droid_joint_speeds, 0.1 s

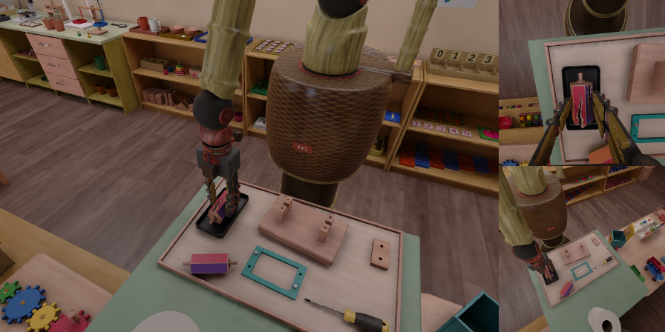R joints 17 6 76 78 0 21 -18, 449 -125 761, 0 0 -100, -2 100 0, 45. Torso joints 267. Camera 853 170 1312, -67 -36 -65, -47 88 0

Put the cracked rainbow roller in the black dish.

[0.02, 0.05, 0.01, -0.03, 0.00, -0.03, -0.02, 0.71, 0.000]
